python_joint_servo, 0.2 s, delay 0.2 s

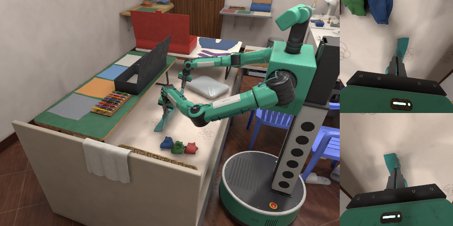R joints 59 34 -62 57 66 -74 -75, 758 -342 180, 15 9 -98, -99 -4 -15, 4. L joints 61 14 -71 61 59 -74 -45, 736 60 182, 16 -14 -98, 99 4 16, 4. Torso joints 548. Base. Camera 160 1330 1150, 32 -75 -57, -92 -39 0
right.servo_j([1.025, 0.587, -1.074, 0.989, 1.146, -1.287, -1.308])
right.gripper.move(0.004)
left.servo_j([1.068, 0.243, -1.231, 1.062, 1.033, -1.285, -0.788])
left.gripper.move(0.004)
torso.move(0.548)
base.move(0.000, 0.000, 0.000)

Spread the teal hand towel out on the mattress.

right.servo_j([0.934, 0.644, -1.075, 1.099, 1.132, -1.256, -1.255])
left.servo_j([0.991, 0.283, -1.246, 1.157, 1.003, -1.268, -0.729])
